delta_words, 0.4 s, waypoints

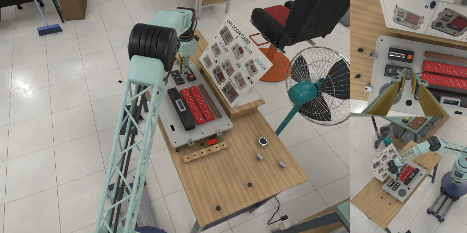R 51 908 940, 1 100 -2, 39 -2 -92, 16. Base. Camera 1036, 0 82 57, 100 0 0

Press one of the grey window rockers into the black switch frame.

R left 44 down 16 away 64 tipaway 1 cw 2 close 9 B501500500
